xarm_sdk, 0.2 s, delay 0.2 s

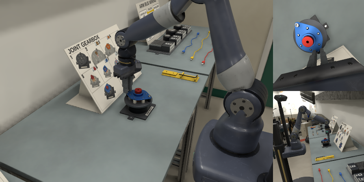R 505 -57 90, 0 0 -100, 31 95 0, 14. Base. Camera 114 700 584, 36 -78 -51, -91 -42 0
arm.set_servo_cartesian([505.2, -57.3, 90.1, -179.8, 0.2, 162.2])
arm.set_gripper_position(106)
base.move(0.0, 0.0, 0.0)

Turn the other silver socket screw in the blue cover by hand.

arm.set_servo_cartesian([505.4, -57.3, 90.3, -179.8, 0.2, 159.9])
arm.set_gripper_position(52)
